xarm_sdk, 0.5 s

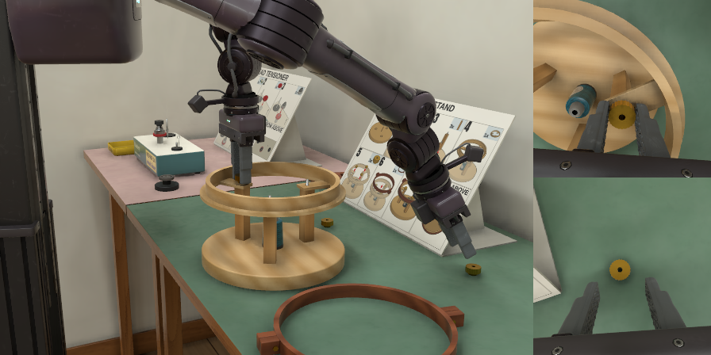R 686 -162 61, 49 2 -87, 4 -100 0, 46. L 314 1 157, 0 0 -100, -31 95 0, 26. Base. Camera 218 -1120 471, 12 95 -27, 99 -13 0
right.set_servo_cartesian([686.4, -162.0, 60.8, -179.9, -29.1, 2.0])
right.set_gripper_position(356)
left.set_servo_cartesian([314.4, 0.9, 157.0, -179.9, 0.1, -162.2])
left.set_gripper_position(198)
base.move(0.0, 0.0, 0.0)

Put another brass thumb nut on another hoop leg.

right.set_servo_cartesian([686.6, -161.7, 60.7, -179.9, -29.1, 2.0])
left.set_servo_cartesian([314.6, 1.6, 157.4, -180.1, -0.2, -161.9])
left.set_gripper_position(314)
